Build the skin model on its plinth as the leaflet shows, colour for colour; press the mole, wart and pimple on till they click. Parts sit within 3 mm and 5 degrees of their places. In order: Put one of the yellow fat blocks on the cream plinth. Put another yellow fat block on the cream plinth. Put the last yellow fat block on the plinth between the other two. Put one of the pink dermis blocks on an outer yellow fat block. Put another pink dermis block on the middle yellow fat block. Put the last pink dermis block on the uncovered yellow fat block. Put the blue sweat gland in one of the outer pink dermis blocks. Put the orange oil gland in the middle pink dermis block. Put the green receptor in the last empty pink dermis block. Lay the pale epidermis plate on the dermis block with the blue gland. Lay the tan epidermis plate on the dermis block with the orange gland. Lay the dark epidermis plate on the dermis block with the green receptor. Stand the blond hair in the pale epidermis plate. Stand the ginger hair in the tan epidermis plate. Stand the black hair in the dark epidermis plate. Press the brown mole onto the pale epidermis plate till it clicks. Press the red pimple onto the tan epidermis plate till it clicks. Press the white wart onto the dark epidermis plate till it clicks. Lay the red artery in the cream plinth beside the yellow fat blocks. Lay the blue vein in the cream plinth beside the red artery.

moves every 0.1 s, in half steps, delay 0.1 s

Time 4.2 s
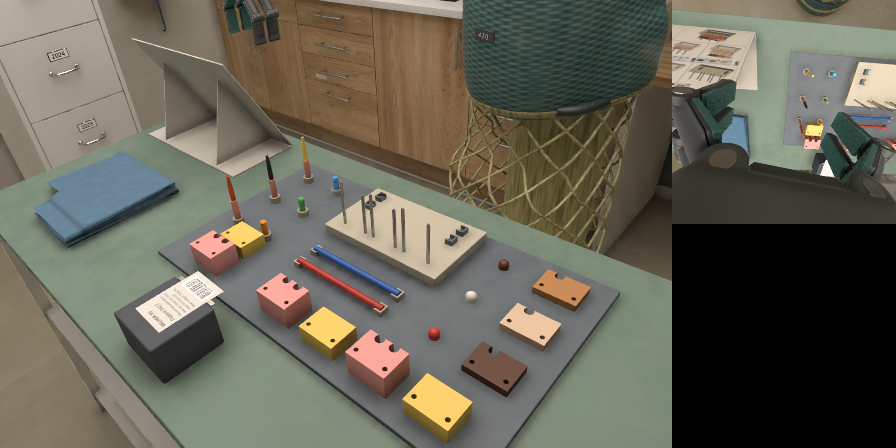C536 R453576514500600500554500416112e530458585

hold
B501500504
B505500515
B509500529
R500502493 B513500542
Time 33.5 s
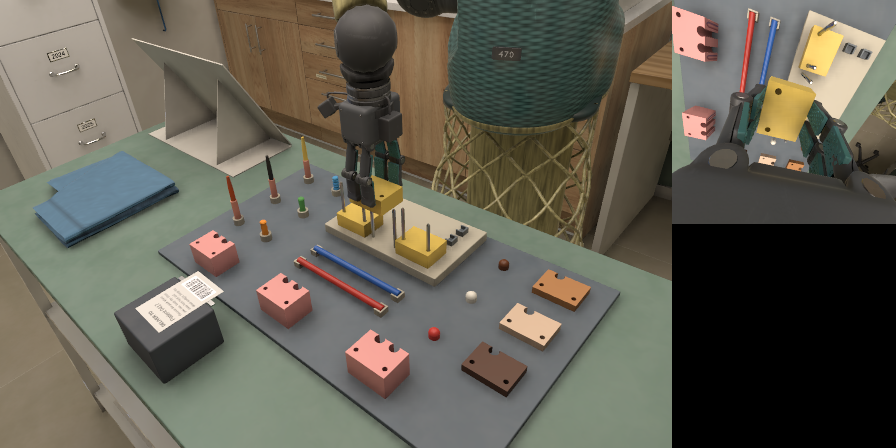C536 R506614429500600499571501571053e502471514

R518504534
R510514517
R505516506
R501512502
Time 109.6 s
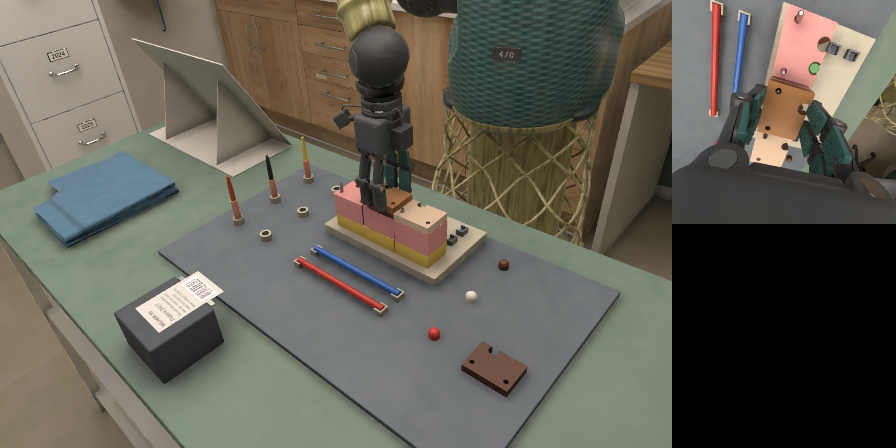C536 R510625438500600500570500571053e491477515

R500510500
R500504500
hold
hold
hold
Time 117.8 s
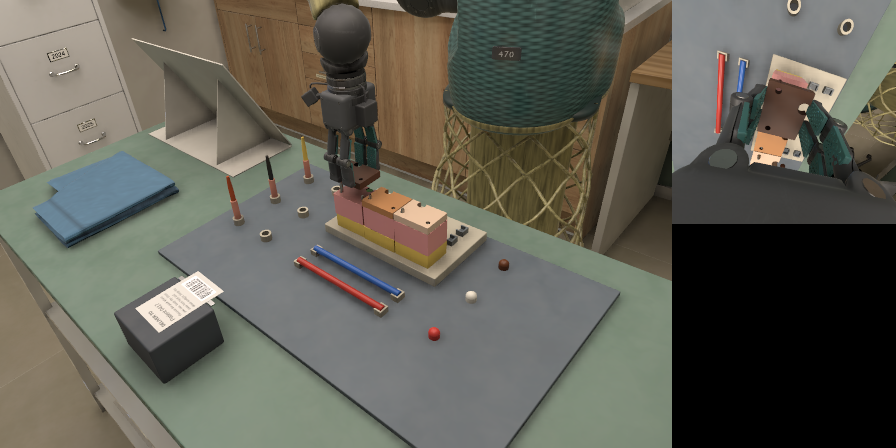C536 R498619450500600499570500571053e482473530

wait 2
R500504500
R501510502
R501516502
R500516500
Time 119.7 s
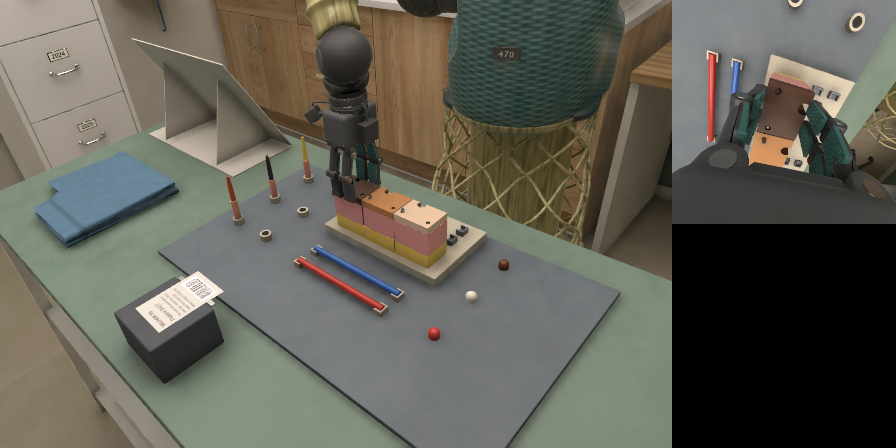C536 R498627450500600499571500571055e482476524

hold
hold
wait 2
R502488499
R500476503
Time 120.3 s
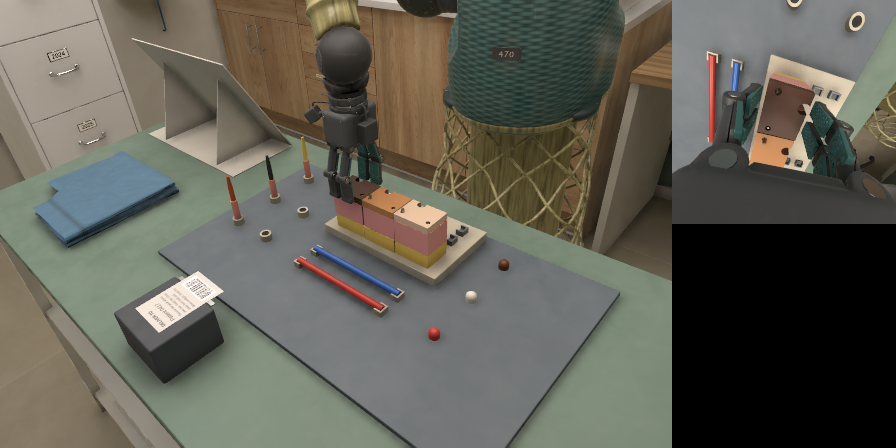C536 R498627450500600499571500571063e482476524

R493460518
R485454534500500500465
R472466556e473484575
R462486576e469490578
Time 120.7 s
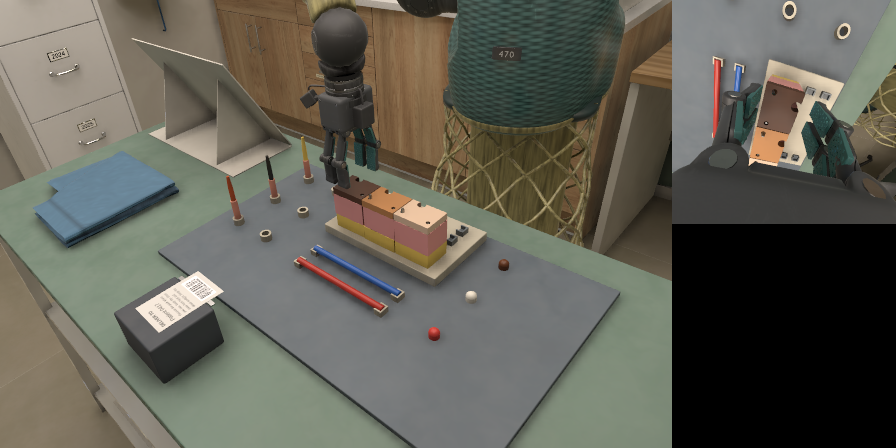C536 R495618456500600499571501571059e480471537

R458494584e474488579
R457494587e478488581
R458492591e480490587
R458494591e481494589
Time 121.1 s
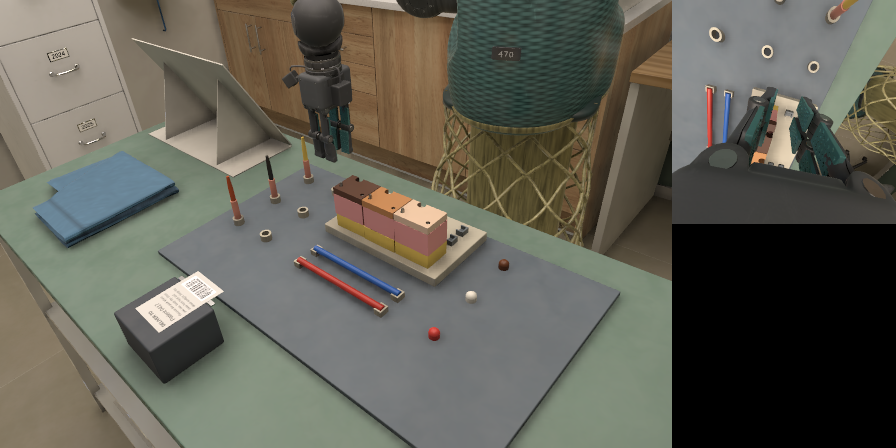C536 R486617474500600499571501571029e474469556

R459494585e485496586
R461494579503500500500e488498581
R467494567e493498568
R475498554e497500552
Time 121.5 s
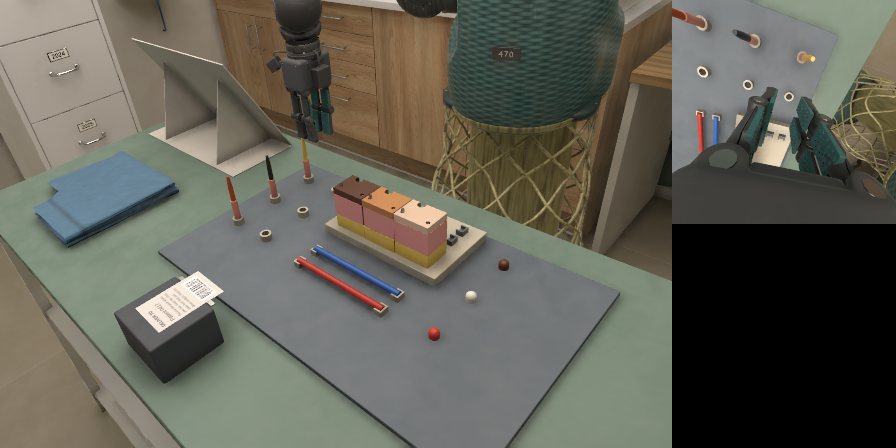C536 R478616491501600499571500571029e471469571

R480508540e498500531
R486518528e497502510
R492518513e498502494
R498516504e499500486
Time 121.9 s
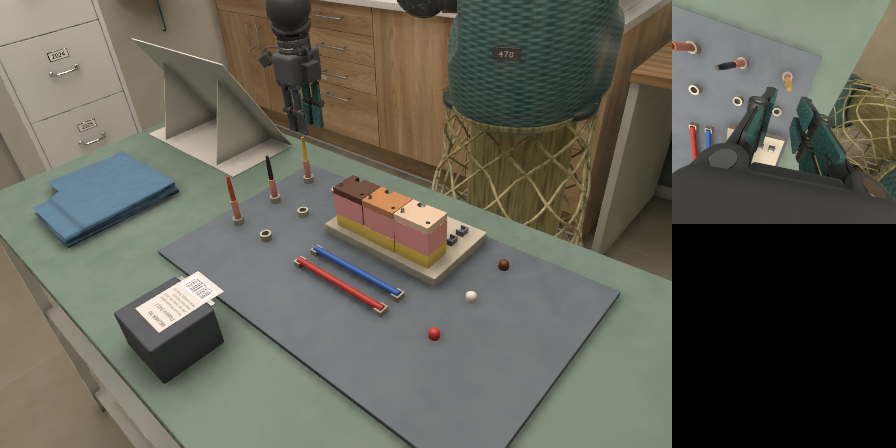C536 R474617500501600499571500571029e470469580

R501508502e500500487
Re501498494
hold
R500500500
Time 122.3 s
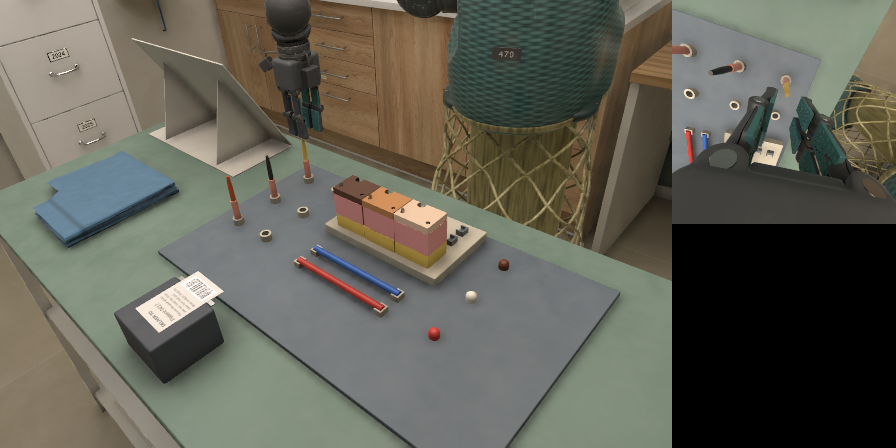C536 R473620501500600500571500571029e470469578

hold
hold
R502500499
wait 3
R501506502
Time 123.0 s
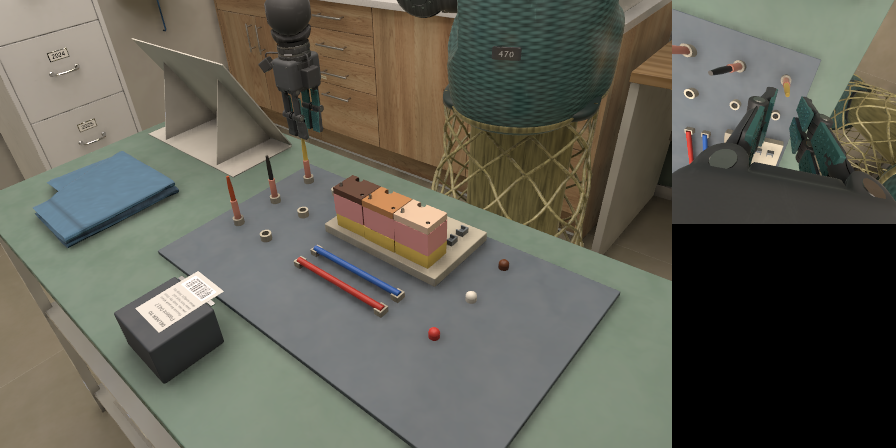C536 R473620501500600500571500571029e470469577

R500516500
R500528500500498500500
R500538500
R500542500
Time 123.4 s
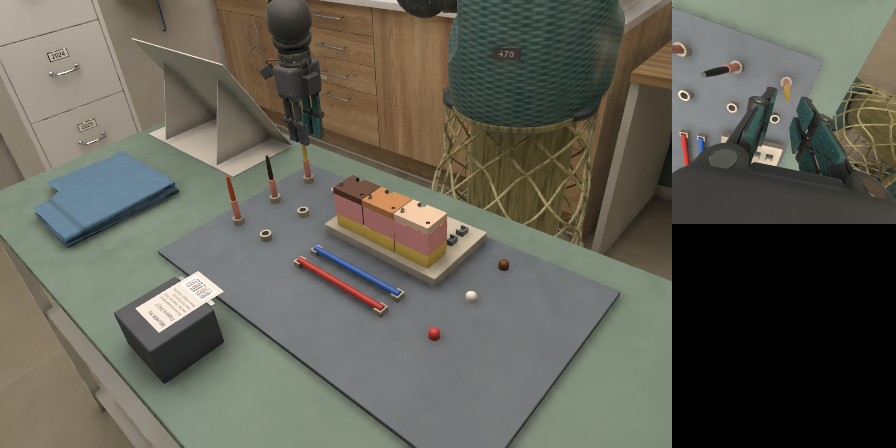C536 R473626501500600500570500571029e469471571

R500538500
R501528502
R503518500
hold
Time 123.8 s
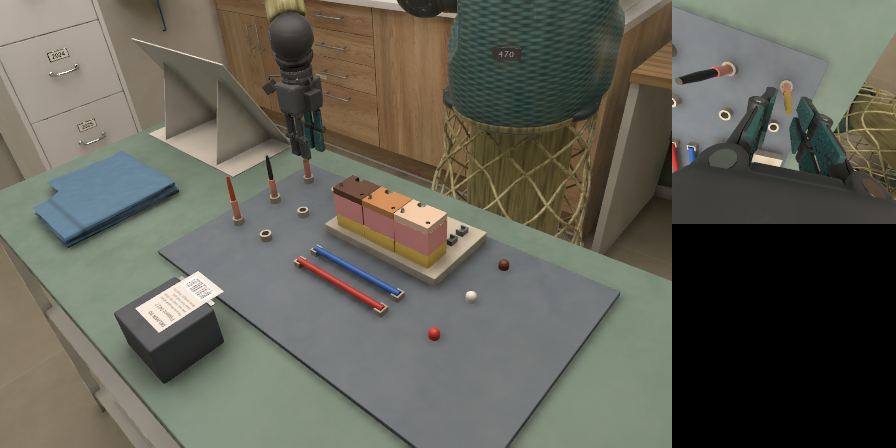C536 R473632501500600500570500571029e468472565

hold
R500500500
R500500500500500500471
hold
hold
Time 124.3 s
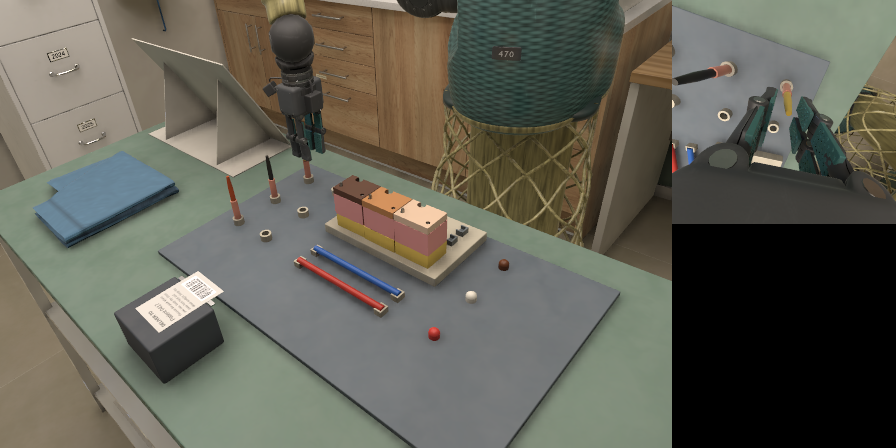C536 R473633501500600500570500571025e468472563

hold
hold
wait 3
R500486500
R503472498
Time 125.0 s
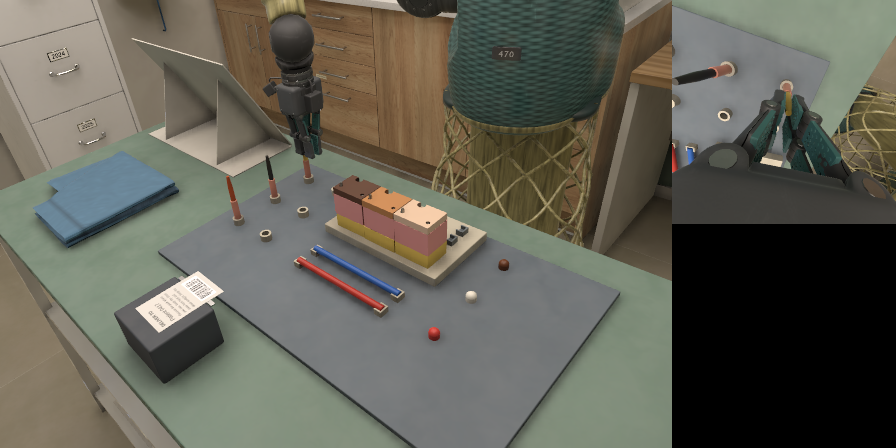C536 R473632501500600500570500571009e468472563

R512458489
R521448474
R536450451e515488504
R550456433
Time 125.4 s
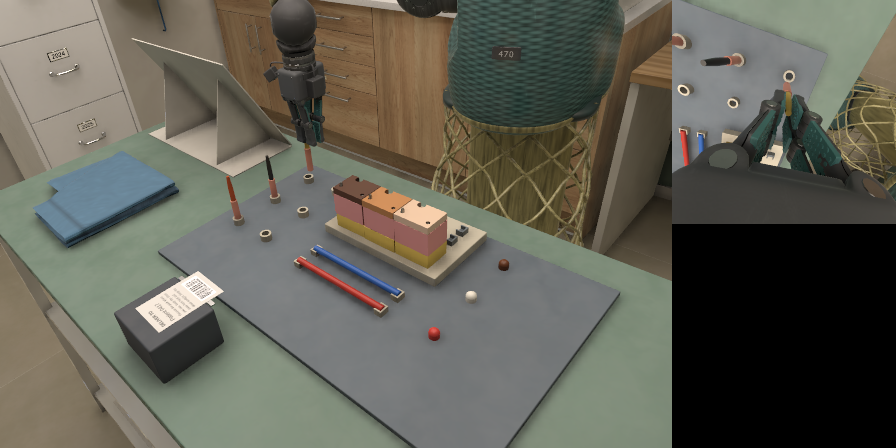C536 R476623497500600500570500571009e471469569

R555458424
R558456424
R558456424
R558456424
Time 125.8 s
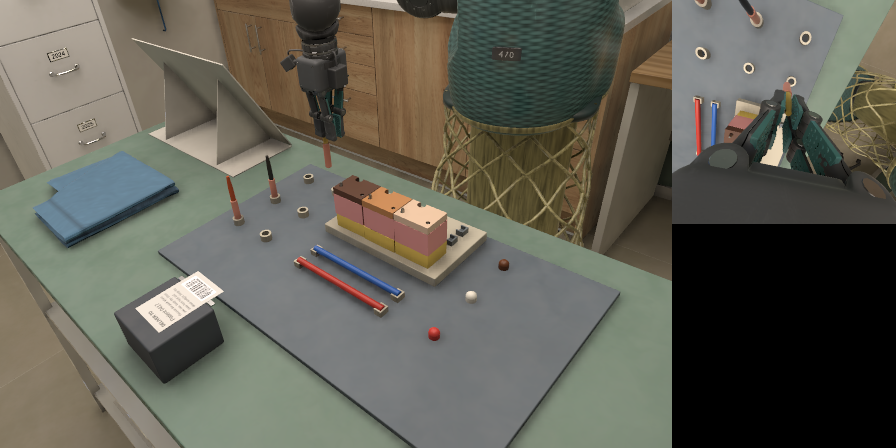C536 R488613481500600500570500571009e477466561

R559458421e522496459
R557460420e522498456
R561466417e527498445
R563474418
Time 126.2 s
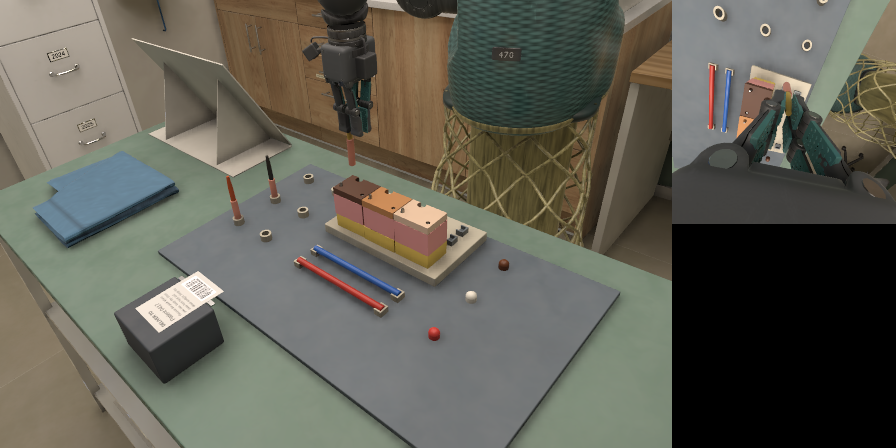C536 R503603461500600500570500571009e485464548

R563482418
R563488418
R562490419
R559492421
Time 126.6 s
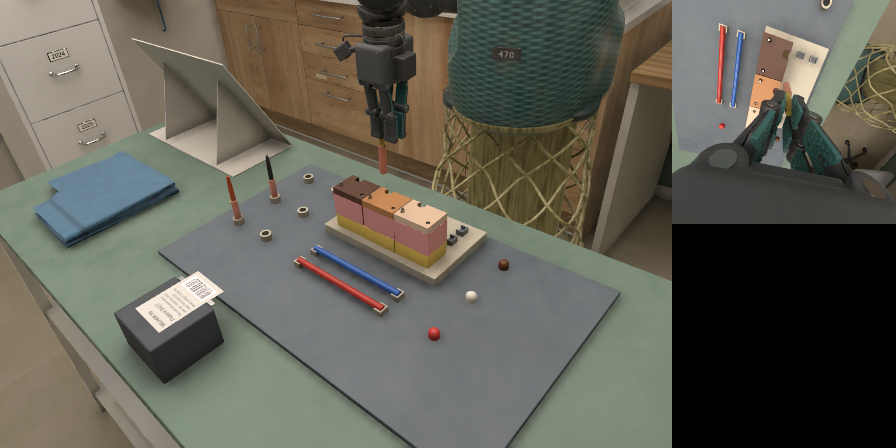C536 R516600443500600500570500571009e493465532

R551494432
R541496445
R530506460
R521514472
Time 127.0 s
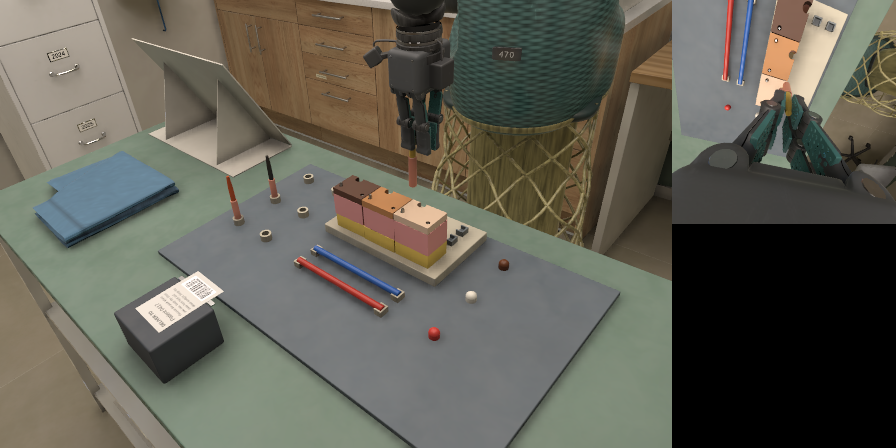C536 R526599430500600500570500571009e500468521

R511518484
R504518495e498508487
R500510500e495506494
Re497502500
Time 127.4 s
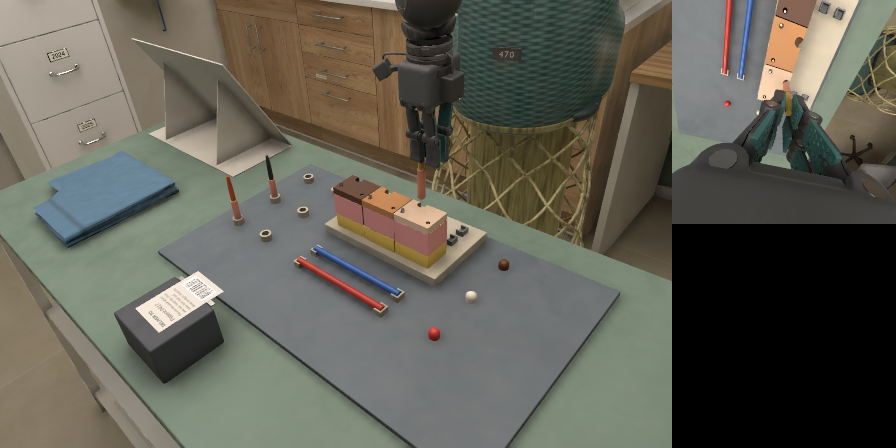C536 R527603428500600500570500571009e500469518

R501500502
hold
hold
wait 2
R502506499
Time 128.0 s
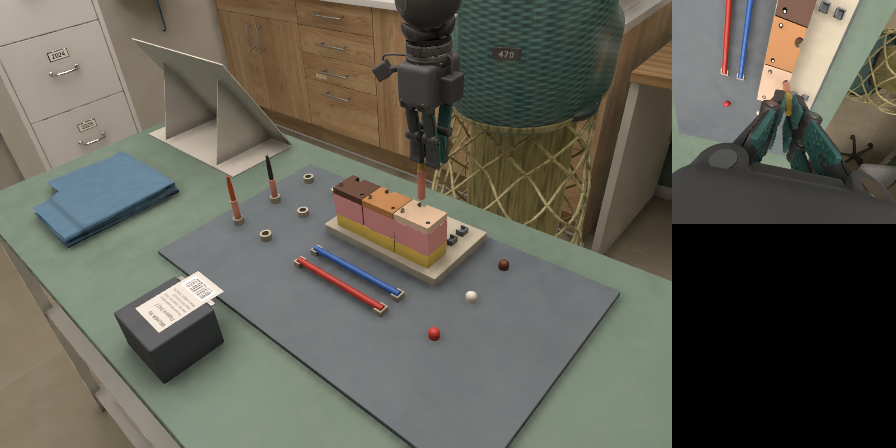C536 R527603428500600500570500571009e500469518

R502512499
R502516499
R501518502
R501520502
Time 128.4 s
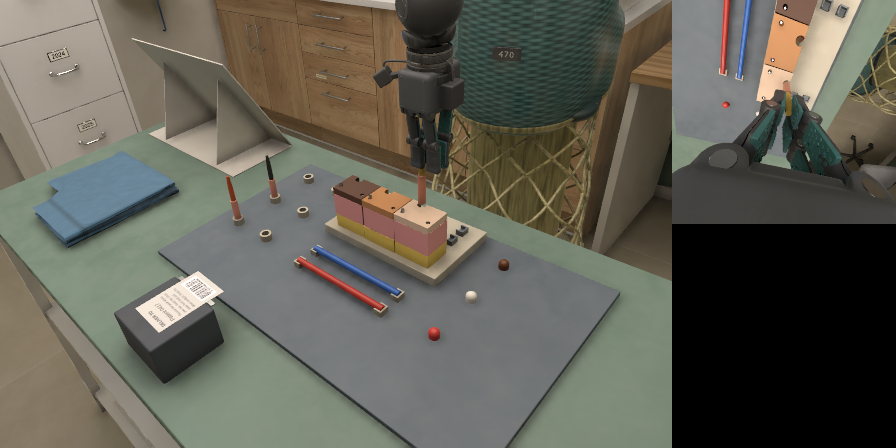C536 R528606428500600500570500571009e500471516

R500522500
R500534500
R500544500
R500544500
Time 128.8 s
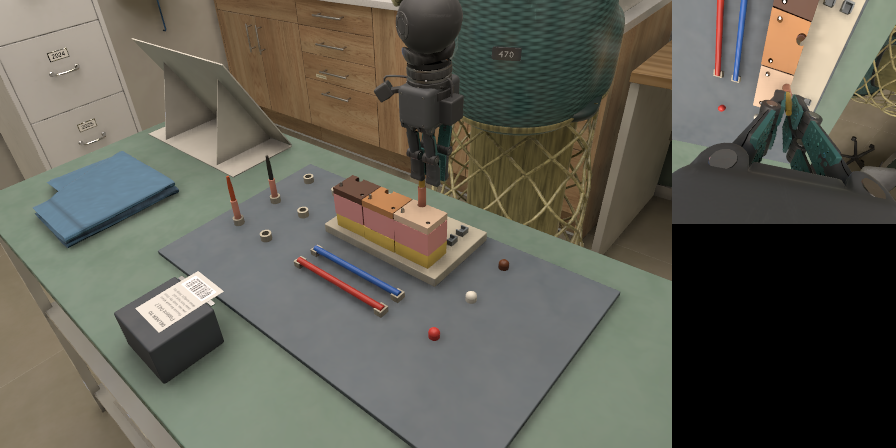C536 R527612428500600500570500571009e501472513

R500536500
R502524499
R501516502
hold
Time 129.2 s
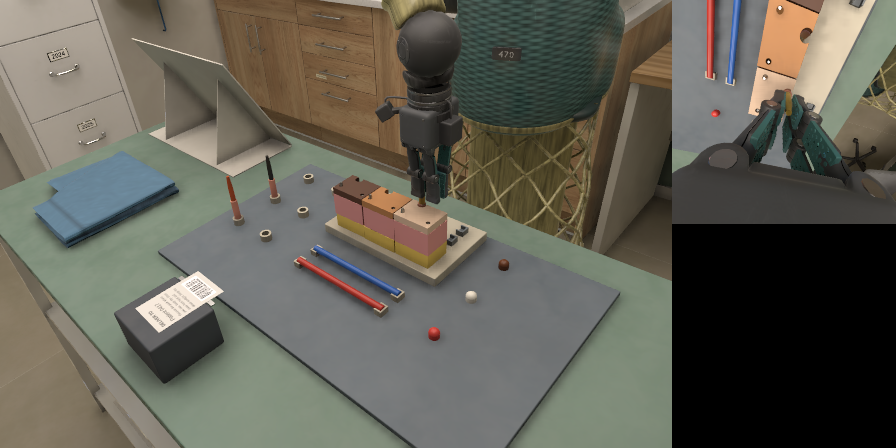C536 R527619428500600500570500571009e501475508

hold
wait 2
R502500499
hold
hold
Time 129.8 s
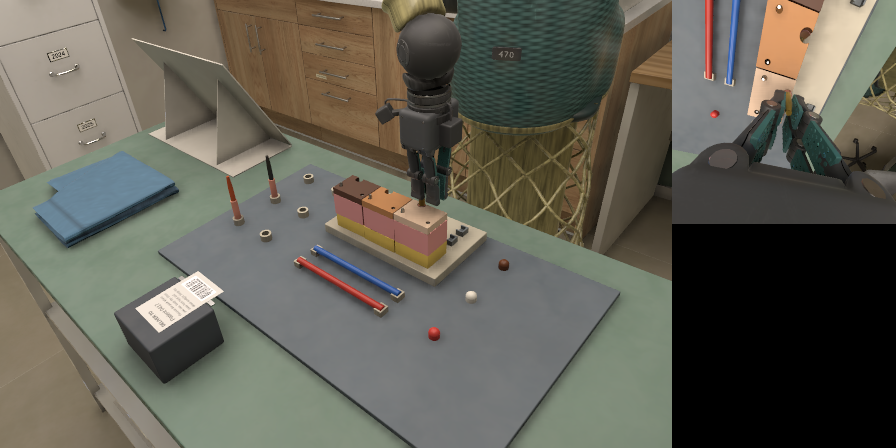C536 R528620428500600500570500571009e502476508

hold
R500500500500502500515
hold
hold
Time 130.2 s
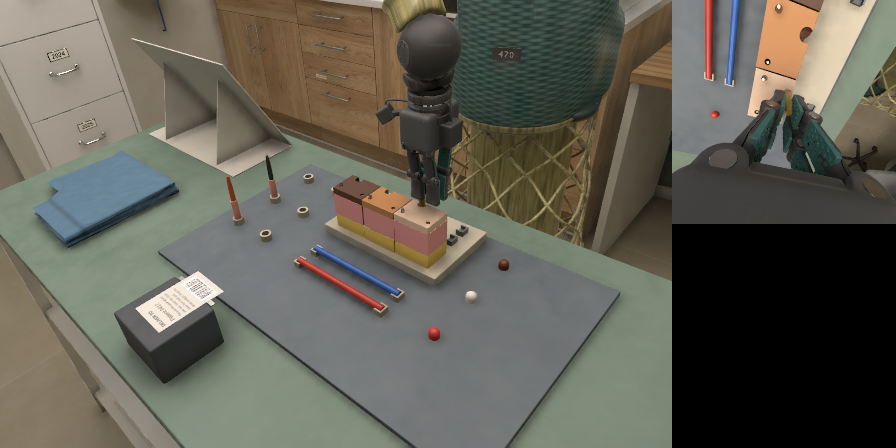C536 R527620428500600500571500571015e502476507

hold
hold
hold
R501488502
R501472502
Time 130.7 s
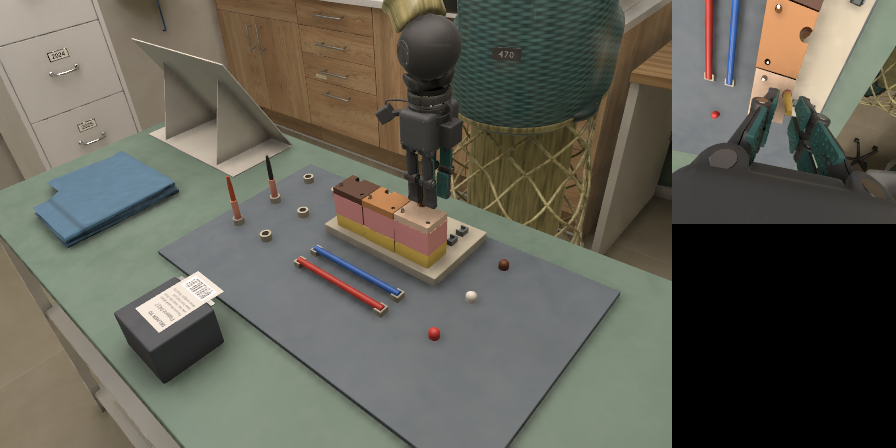C536 R527620428500600500571500571024e502476507

R497450502
R488438504500498500505
R464450515e464484549
R436474525500500500500
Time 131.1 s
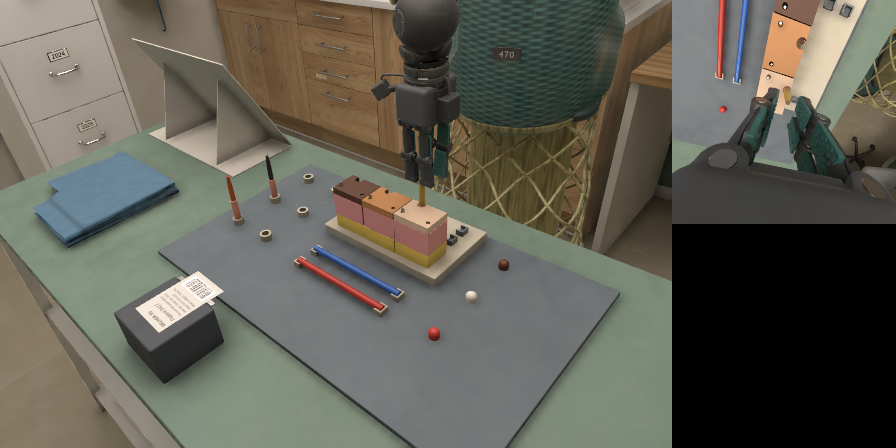C536 R526609429500600499570500571028e501472514

R415494533
R410504537
R409508538
R406508538
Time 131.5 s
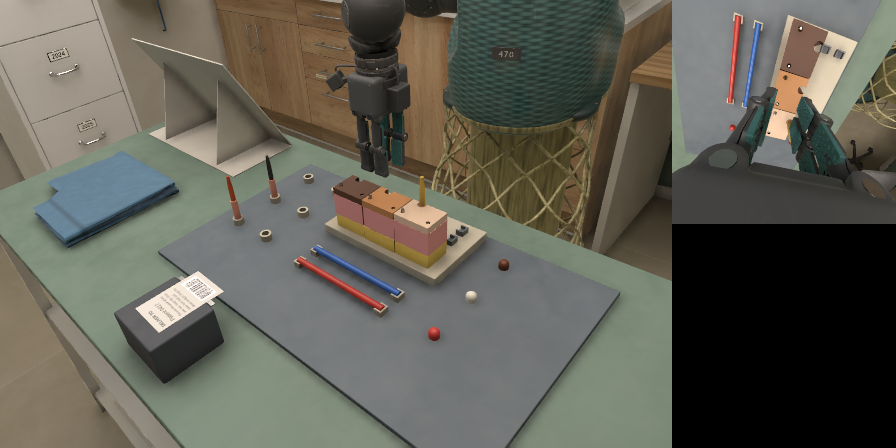C536 R507608437501600499570500571029e489471525

R406510538e445512546
R407510539e446516548
R409510538
R409508538
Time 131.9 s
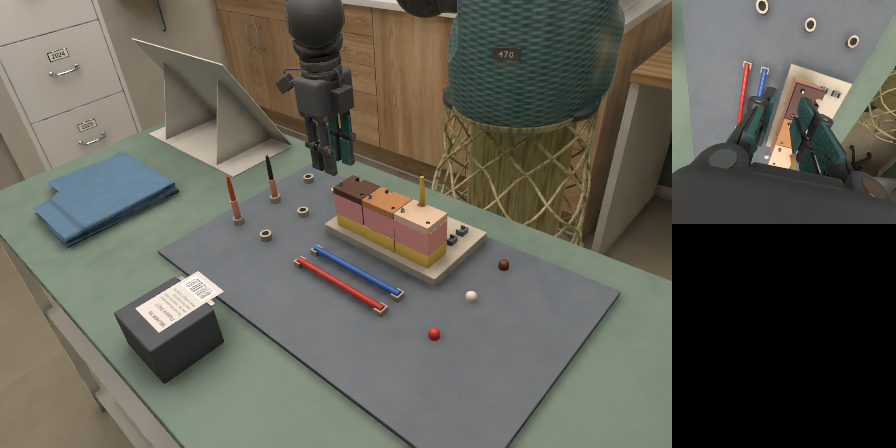C536 R486610445501600499570500571029e477474535

R407508537
R407510537
R407510537e456522545
R409508538e456522545
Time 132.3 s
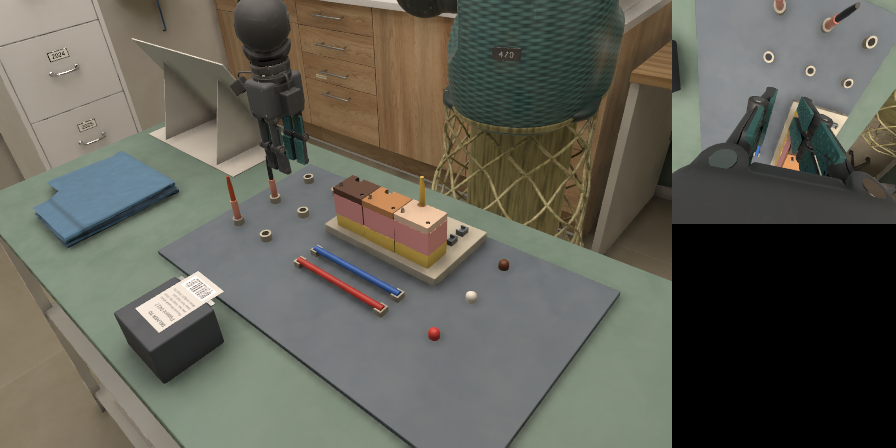C536 R466612454501600499570500571029e467478546

R413508537e462522543
R418508534e469522538
R429508528e473520530
R442508523e480516523
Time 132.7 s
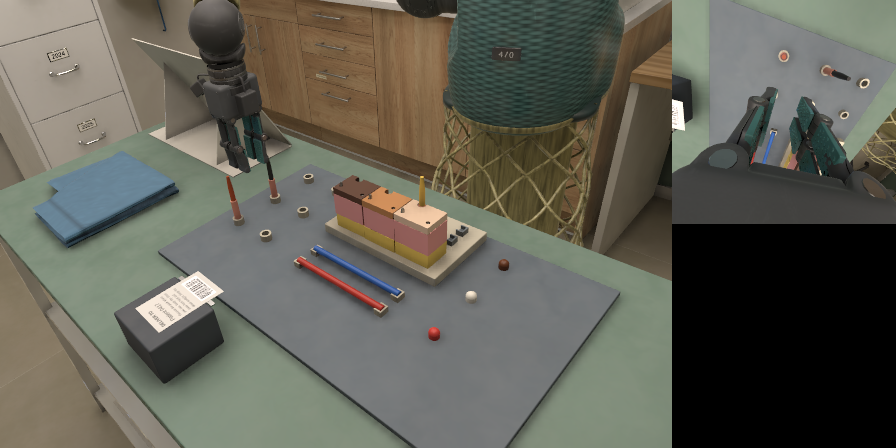C536 R447614462501600499570500571029e458483556

R460514517501500502500e486514511
R474520512
R486520505
R494518502
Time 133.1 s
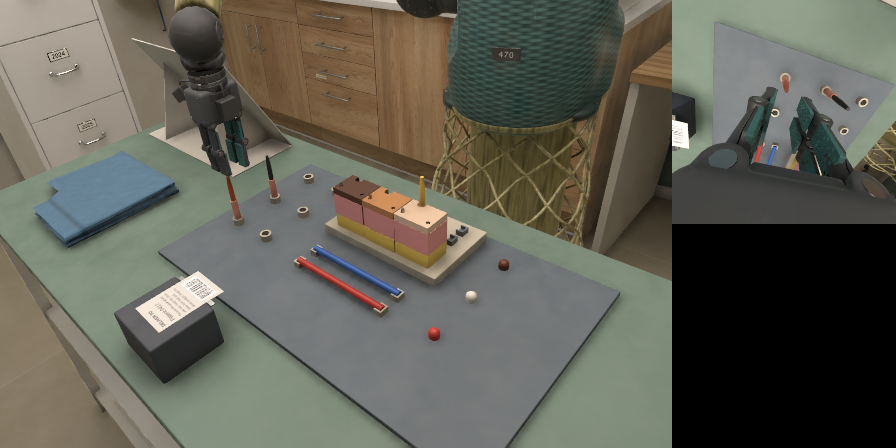C536 R438618465501600500570500571029e453487560

hold
hold
hold
hold
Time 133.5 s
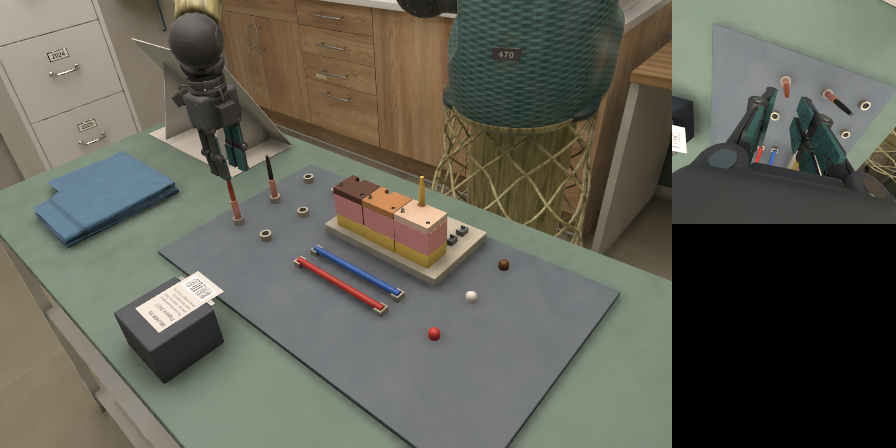C536 R438619466500600500570500571029e453488559

R502500499
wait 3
R500506500
R500516500
R502528499
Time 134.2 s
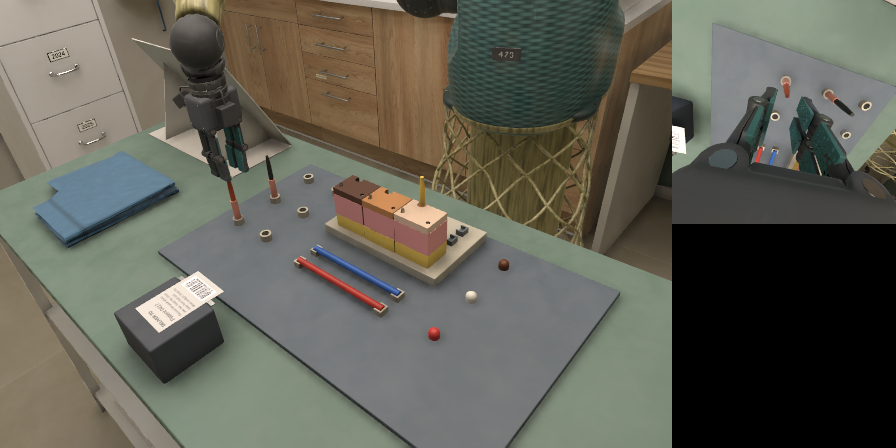C536 R438621466500600500570500571029e453488558

R503538500
R501542502
R500540500
R500530500
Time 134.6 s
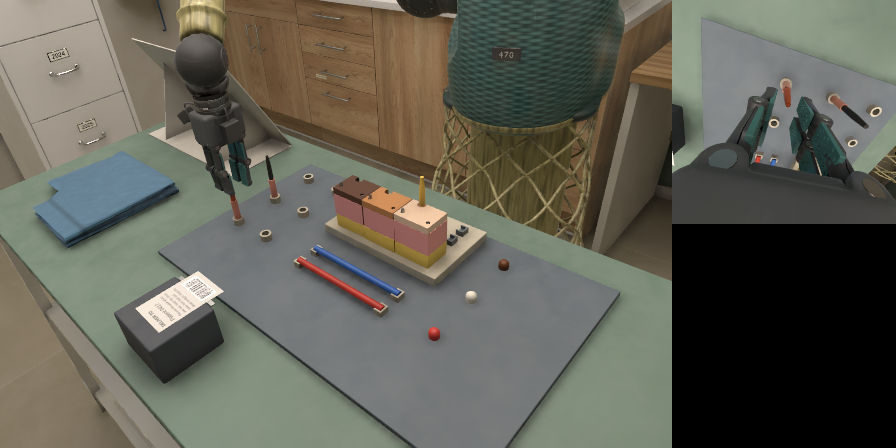C536 R438629466500600500570500571029e452491555

R502516499
R503506500
hold
hold
